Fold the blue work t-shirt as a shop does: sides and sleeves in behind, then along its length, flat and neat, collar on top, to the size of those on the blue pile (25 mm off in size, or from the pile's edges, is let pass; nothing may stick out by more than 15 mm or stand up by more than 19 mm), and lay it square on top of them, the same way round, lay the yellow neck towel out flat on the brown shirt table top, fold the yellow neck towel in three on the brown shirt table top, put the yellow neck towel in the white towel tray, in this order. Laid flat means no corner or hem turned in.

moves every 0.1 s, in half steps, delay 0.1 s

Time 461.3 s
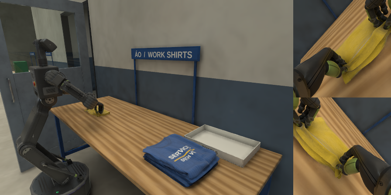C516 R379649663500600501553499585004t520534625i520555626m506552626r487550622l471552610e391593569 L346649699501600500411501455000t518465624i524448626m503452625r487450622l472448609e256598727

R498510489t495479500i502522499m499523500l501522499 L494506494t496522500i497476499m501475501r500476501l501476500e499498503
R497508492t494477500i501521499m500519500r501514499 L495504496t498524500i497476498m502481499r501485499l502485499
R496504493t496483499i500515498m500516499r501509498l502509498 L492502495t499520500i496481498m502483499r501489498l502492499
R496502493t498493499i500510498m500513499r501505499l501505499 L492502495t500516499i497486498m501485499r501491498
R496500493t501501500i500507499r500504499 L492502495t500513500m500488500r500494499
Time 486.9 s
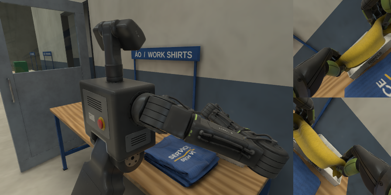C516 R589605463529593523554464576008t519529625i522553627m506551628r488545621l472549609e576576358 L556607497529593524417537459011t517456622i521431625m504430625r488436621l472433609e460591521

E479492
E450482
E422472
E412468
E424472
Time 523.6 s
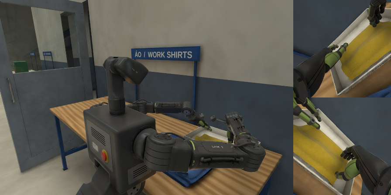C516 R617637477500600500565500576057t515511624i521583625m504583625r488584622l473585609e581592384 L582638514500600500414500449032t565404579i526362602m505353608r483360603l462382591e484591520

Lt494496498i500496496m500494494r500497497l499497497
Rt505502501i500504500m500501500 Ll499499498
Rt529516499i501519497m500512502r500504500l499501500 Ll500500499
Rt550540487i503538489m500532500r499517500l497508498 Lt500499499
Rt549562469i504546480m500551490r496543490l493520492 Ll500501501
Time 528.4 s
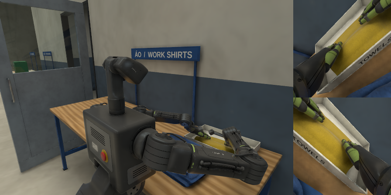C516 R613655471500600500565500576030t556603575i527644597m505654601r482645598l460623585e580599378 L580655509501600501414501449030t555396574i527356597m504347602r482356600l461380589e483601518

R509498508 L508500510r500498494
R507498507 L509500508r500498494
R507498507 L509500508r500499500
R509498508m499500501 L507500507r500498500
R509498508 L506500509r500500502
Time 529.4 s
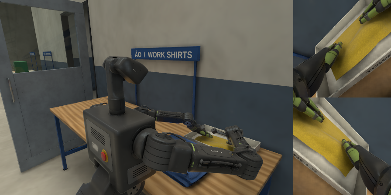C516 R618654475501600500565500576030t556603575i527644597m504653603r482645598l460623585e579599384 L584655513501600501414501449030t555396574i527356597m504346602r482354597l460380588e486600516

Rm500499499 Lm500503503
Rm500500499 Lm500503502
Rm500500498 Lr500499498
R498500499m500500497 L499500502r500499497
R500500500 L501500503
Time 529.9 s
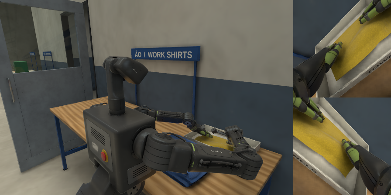C516 R618654475501600500565499576029t556603575i527644597m504651605r482645598l460623585e579599384 L584655513501600501414501449030t555396574i527356597m505347601r482356599l460379588e486600516

R502500504m501503492 L502500504r500497495
R504498505 L504500505r500497494
R506496506m500501497 L507500507r499496493
R506496509m500501501 L508500510m500501502r499496492
R506496509m500499504 L509500508r499495491
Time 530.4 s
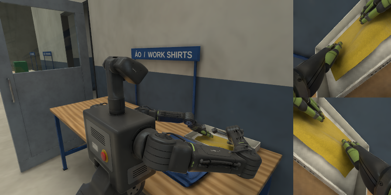C516 R619655476500600500565500576031t556603575i527644597m505655597r482645598l460623585e579599385 L586655515501600501414501449030t555396574i527356597m505347602r483355598l460379588e488600514

R507496507m500498504 L509500508r500498495
R507496507m500497504 L509498508r500502503
R506498506m500499503 L506498509m499503503r500502504
R506498506m500499503 L506500509r500502504
R504498505m500500501 L506500506m499502503r501502504l500501501
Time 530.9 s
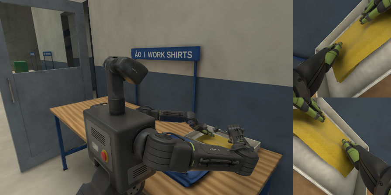C516 R622654478500600500565500576030t556603575i527644597m505653601r482645598l460623585e578599389 L589655517501600501414501449030t555396574i527356597m505347602r482353594l460379588e490599512

R502498504 L504500505l500498497
R501498503
R499494502 L499496502r500500499
R498488499 L497492501
R498482499m499499500 L497484501m500502502
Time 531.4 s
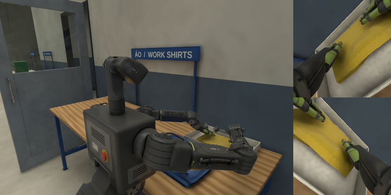C516 R623654479501600500565500576030t556603575i527644597m505654602r482645598l460623585e578599390 L591655518501600501414501449030t555396574i527356597m504347603r483355598l461380588e492599511

R497476501 L497476501m500501501r500499498e503482502
R496468499m500500499 L496468499m500500499
R495466497 L494464498m500499498
R494466494e507478497 L492466497
R493468493e506480494 L489466498m500499499r499497497
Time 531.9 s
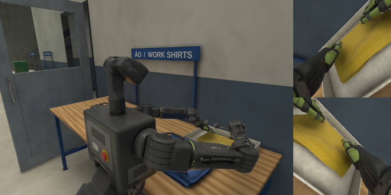C516 R623648479500600500565500576030t556603575i527644597m504653602r482645598l460623585e579596389 L590649518500600500414500449029t555396574i527356597m504348603r483357601l461379588e491595513

R493470493 L488470497m500499499
R492474495 L488474497r499497497
R494478494 L491480499r500498497
R494486494 L493486500
L494492498
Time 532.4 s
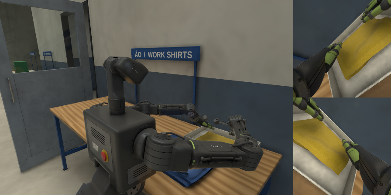C516 R622641477501600500565500576030t556603575i527644597m504653602r482645598l460623585e580592386 L588642518500600500414500449030t555396574i527356597m504347602r482355598l461379588e489592515

Lr500499498
R497496501 Lr500499498
Lr500498497
Lr500498497
R502494494 Ll500501501
R508492484500496500500 Ll499498497
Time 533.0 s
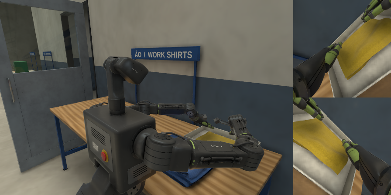C516 R622640477500600500565500576030t556603575i527644597m504653602r482645598l460623585e581592386 L588641518500600500414500449030t555396574i527356597m504347602r483358601l461379588e489592516

R518486473501494498500
R524484463501492498500
R530482455501490498500
R536484449501488498500
R537486448502488497500
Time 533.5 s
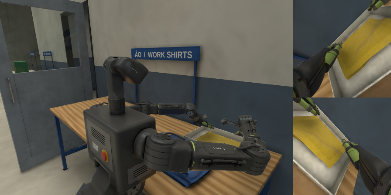C516 R628637468501600501559498581030t556603575i527644597m504653602r482645598l460623585e581591380 L588641517500600500414500449030t555396574i527356597m504347602r483358601l460379588e489592516

R536490449502490497500
R536494449501490498500
R536496449501490498500
R536498449501490498500
R537500448498490499500
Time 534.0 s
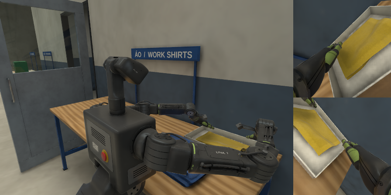C516 R639636454503600503550496586030t556603575i527644597m504653602r482645598l460623585e582592371 L588641517500600500414500449030t555396574i527356597m504347602r483358601l460379588e489592516

R537500448498490499500e498494492
R536500449501490498500
R534500453501490498500
R526504460499492497500
R519504472499494497500
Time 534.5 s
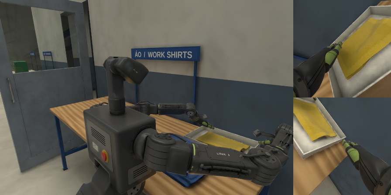C516 R650637440504600503542495591030t556603575i527644597m504653602r482645598l460623585e582591368 L588641517500600500414500449030t555396574i527356597m504347602r483358601l460379588e489592516

R510502481500496500500
R504498491 Ll500501501
Ll500498497
hold
hold
hold
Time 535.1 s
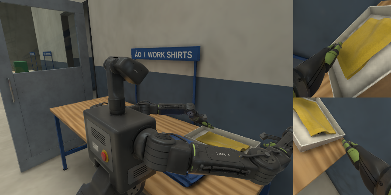C516 R652637437504600504539495592030t556603575i527644597m504653602r482645598l460623585e582592369 L588641517500600500414500449030t555396574i527356597m504347602r483358601l461379588e489592516

Rt510493504i499495505m500498503
Rt522468520i497486514m500487512r501495505l501499502
Rt514438538i496471523m500471520r502487512l503496506
Rt480415544i496470520m500469517r504476518l507489512
Rt442414530i497480512m500469511r504474516l509488512
Rt450444513i498488505m500480505r502483509l508487511
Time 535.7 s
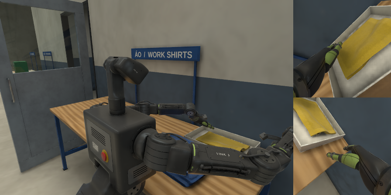C516 R652637437504600503540495592071t562531619i522613621m504622622r485626613l465616594e582592369 L588641517500600500414500449030t555396574i527356597m504347602r483358601l461379588e489592516

Rt465470499r501485506l505492506
Rt488489497l502495504
Rt493495498
hold
Rt499505501i500496501m499496500r500496500l501498501
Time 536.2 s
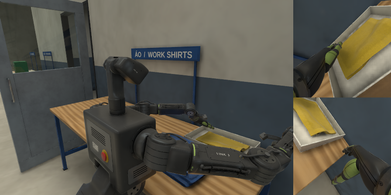C516 R652637437504600503540495592096t516488623i521606624m505607625r487607622l471604602e582592369 L588641517500600500414500449030t555396574i527356597m504347602r483358601l461379588e489592516

R494494506t500515502i500485502m499487500r500488500l501492504
R491492513500502500500t500509501m500488500r500488500l501492504
R487488527500504500500t500506500i500494500m500489500r500489500
R482484538500506500500t500504500i500497500m500495500r500495500l500495502
R478482548500506500500t500503500i501500500m500499500r500497500l500496502 Ll500501501
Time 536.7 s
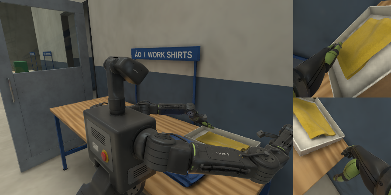C516 R651636441504600503541495591078t515499624i521592626m504593625r487593622l472596606e582591370 L588641517500600500414500449030t555396574i527356597m504347602r483358601l461379588e489592516

R477484554499508502500t500513501i500493501m500498500 Ll499498497
R475486556499508502500t500503500i500499500m500499500
R474488555500508500500t500510500i500496500m500496500
R475490553500508500500t500495499i500502499m500499500
R474490555500508500500e500488536
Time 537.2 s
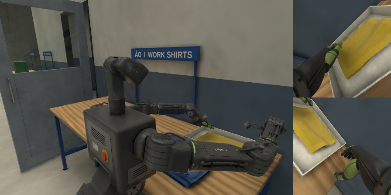C516 R645633455503600503548496588064t515510625i521588626m504590625r487591622l472592608e582590377 L588641518500600500414500449030t555396574i527356597m504347602r483358601l460379588e489592516

R474494555500508500500m500501500
R473496556499506502500
R470500560499506502500
R471502562499508502500
R471506562499508502500 Ll500498497
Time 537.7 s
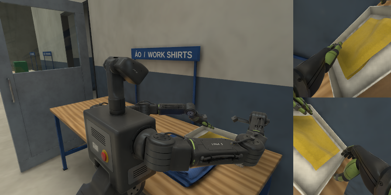C516 R639633471502600502554498584071t515503624i521590625m504590625r487591622l472592608e581588387 L588641517500600500414500449030t555396574i527356597m504347602r483358601l460379588e489592516

R470508560497508501500
R472512551497506501500
R475514541499506502500
R481522528
R485530516500502500500
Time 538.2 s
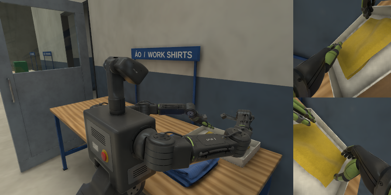C516 R632637485500600500559500580071t515503624i521590625m504590625r487591622l472592608e577588400 L588641518500600500414500449030t555396574i527356597m504347602r483358601l461379588e489592516

R490530508
R494524501
R496514499
R496506499
R496504499
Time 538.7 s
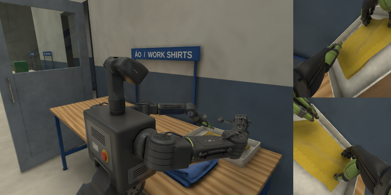C516 R631644487500600500560500580071t515503624i521590625m504590625r487591622l472592608e576592403 L588641518500600500414500449030t555396574i527356597m504347602r483358601l461379588e489592516

R496506499
R497508498
R497510498
R497510498
R496510499
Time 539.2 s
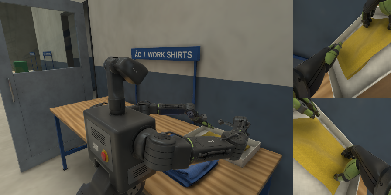C516 R631646487500600500560500580071t515503624i521590625m504590625r487591622l472592608e576593403 L588641518500600500414500449030t555396574i527356597m504347602r483358601l461379588e489592516

R498508499
R498506499
hold
R497500498t500500501
hold
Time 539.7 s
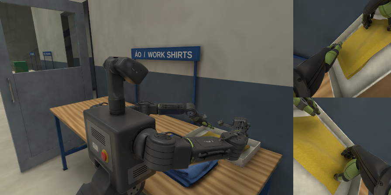C516 R631648487500600500560500580072t515503624i521590625m504590625r487591622l472592608e575594404 L588641518500600500414500449030t555396574i527356597m504347602r483358601l461379588e489592516

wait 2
Rm500501500
Rt500497500i500499501r500499500l500499500
Rt500502500i500497500m500499500r500493500l500494501
Rt500507500i500494500m500497500 Ll500501501
Rt501513500i500492500m500496500 Ll499498497
Rt501513500i500493500m500495500r500497500l500498500
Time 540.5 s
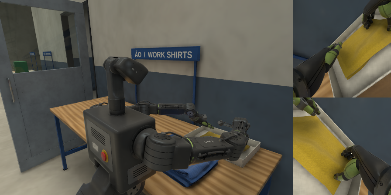C516 R631648487500600500560500580069t515505625i521587625m504589625r487586622l472587609e575594404 L587641518500600500414500449030t555396574i527356597m504347602r483358601l461380588e489592516

Rt500507500m500496500r500496500l500496500
Rt500504499i500495499m500495499r500494500l500494500
Ri500495500m500494500r500493500l500493500
Rt500501499r500494500l500494500 Ll500498497
Ri500497500m500496500r500495500l500495500
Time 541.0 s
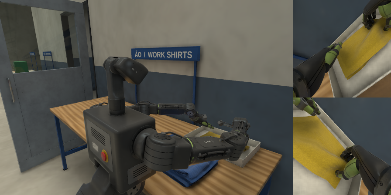C516 R631648487500600500560500580050t515515624i521579625m504582625r487579622l472580609e575594404 L588641518500600500414500449030t555396574i527356597m504347602r483357601l460379588e489592516

Ri500497500m500497500r500496500l500496500
Rr500497500
Rm500498500r500497500l500498500
hold
Rr500498500l500498500
Ri500499500m500499500
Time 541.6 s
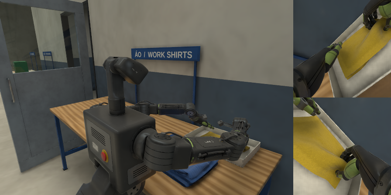C516 R631648487500600500560500580046t515515624i521576625m504577625r487571622l472573609e575594404 L588641518500600500414500449030t555396574i527356597m504347602r483357601l461380588e489592516

R497500498501500498500
R497500498502500497500
R497502498i500499500m500499500e501498498
R497500498501500498500
hold
hold
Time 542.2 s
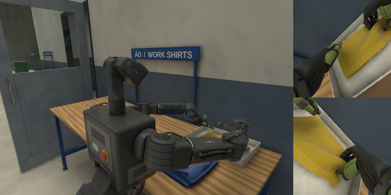C516 R631648487502600501560498580045t515515624i521575625m504576625r487570622l472572609e576594402 L587641518500600500414500449030t555396574i527356597m504347602r483357600l461380588e489592516

Ri500499500
Rt500496501i500504501m500504501r500506501l500505500
Rt499484502i500516502m500517502r500520502l499519499
Rt500478500i500527499m500524501r500526501l498527495
R497502498t500476497i500526497m500524499r500527499l500522494
Rt501480495i500520495m500520497r500519498l501512495
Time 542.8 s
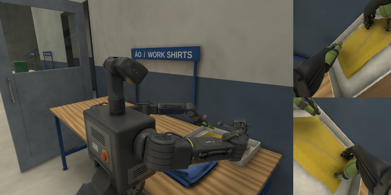C516 R631648487502600501560498580073t515503626i521590627m504591627r487588624l471590608e576594402 L587641518500600500414500449030t555396574i527356597m504347602r483357600l461379588e489592516

Rt501484496i500508498m500515497r500510498
Rt501490497i500501500m500511498l501502499
R496498499t500495498
Rt500503501i500497501m500502500l500501500
Rt499506503m500499500l500501500
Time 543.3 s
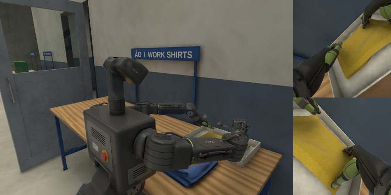C516 R631649486502600501560498580096t516481620i521608623m504613624r487607621l472602603e576594401 L588641517500600500414500449030t555396574i527356597m504347602r483357600l461379588e489592516

Rt500507502m500498500l500502499 Lr500497497
R495498497m500496500
Rt500502501m500496501
R493498496m500496501 Lr500499498
R493496496m500496501 Lr500500499
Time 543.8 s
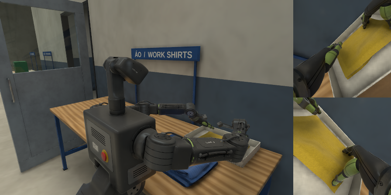C516 R630649486502600501560498580096t515487622i521606624m504610624r487607621l472605602e576594401 L588641518500600500414500449030t555396574i527356597m504347602r483355597l461379588e489592516

R493498496m500496501 Lr500501500l500501501
R493498496m500496501 Ll499498497
R493498496
R493498496
R493498496
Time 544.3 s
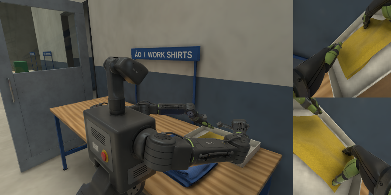C516 R629649485502600501560498580096t515487623i521606624m504607625r487607621l472605602e577594399 L588641518500600500414500449030t555396574i527356597m504347602r483356597l460380589e489592516

hold
R495498497 Ll500498497
R493498496
R493498496
Rm501498501
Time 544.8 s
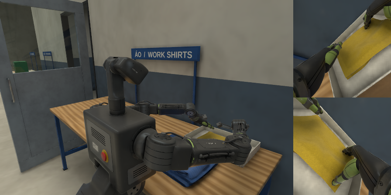C516 R629649485502600501560498580096t515487623i521606624m504606625r487607621l472605602e577594397 L588641518500600500414500449030t555396574i527356597m504347602r483356597l461380588e489592516

hold
R497498498
Rm500498500
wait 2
R496488499
R497478498
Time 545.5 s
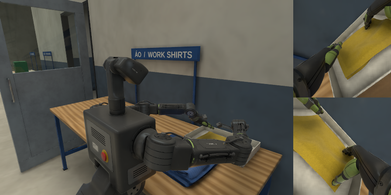C516 R628649484502600501560498580096t515487623i521606624m504606625r487607621l472605602e578595397 L588641518500600500414500449030t555396574i527356597m504347602r483356597l461380588e489592516

R498464496
R497456493m500501500
R501450484500498500500
R507450471501496498500
R516458458501494498500m500501500
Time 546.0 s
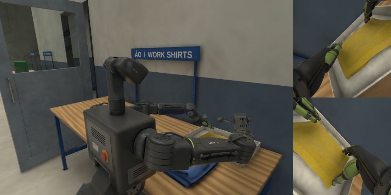C516 R629639482502600501559498581096t515487623i521606624m504606626r487607621l472605602e579591394 L588641518500600500414500449030t555396574i527356597m504347602r483356597l461380588e489592516

R520470451501494498500
R524484449501494498500
R524494449500492500500e505496467
R524498449500492500500
R525498447501492498500
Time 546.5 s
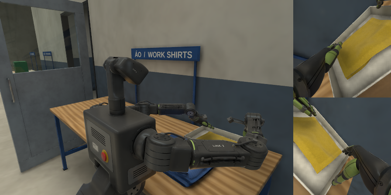C516 R636634468503600502554497584096t515487623i521606624m504606626r487607621l472605602e581589383 L588641517500600500414500449030t555396574i527356597m504347602r483356597l461379588e489592516

R526500445501492498500
R527500444500494500500
R525500444500494500500
R523500446499494497500
R525502447499492497500
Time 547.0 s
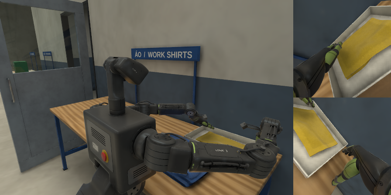C516 R643634454504600503548495588096t515487623i521606624m504606626r487607621l472605602e582590374 L588641517500600500414500449030t555396574i527356597m504347602r483356597l461379588e489592516

R522506448500492500500
R522512448500494500500
R520516451500494500500
R518518454500494500500
R516518461498494499500 Ll500501501
